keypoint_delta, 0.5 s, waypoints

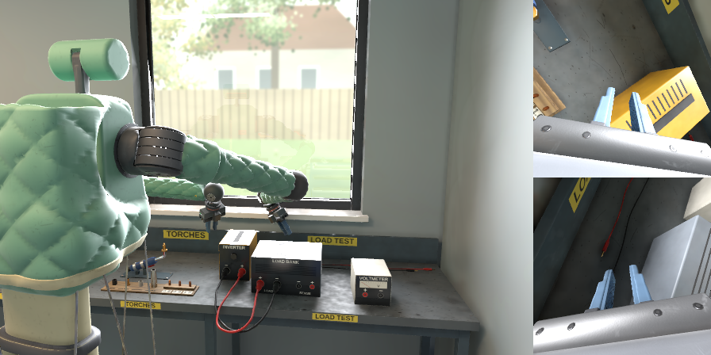R 102 590 1954, 50 86 -10, 41 -34 -84, 24. L -251 536 1835, -12 90 42, 78 -17 60, 24. Base. Camera 762, 0 16 99, 100 0 0

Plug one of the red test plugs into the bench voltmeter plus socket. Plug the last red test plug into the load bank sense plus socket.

R500500500 L500500500 B532404492
